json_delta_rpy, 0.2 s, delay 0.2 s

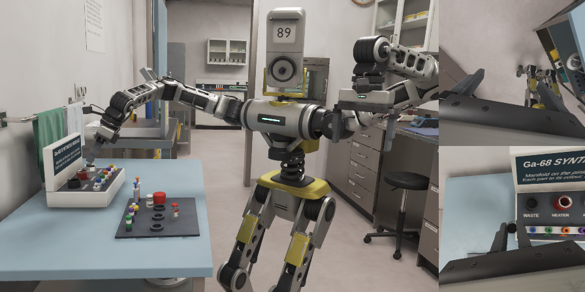R 611 -365 981, 43 -26 -87, -52 -85 0, 19. L 325 396 1118, 0 0 -100, 0 -100 0, 110. Base. Camera 1135 682 1268, -72 -66 -21, -68 74 3

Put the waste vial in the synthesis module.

{"right": {"position": {"x": 6.3, "y": -31.3, "z": -2.5}, "rotation": {"roll": -0.2, "pitch": -0.4, "yaw": -1.7}, "grip": 0.00}}
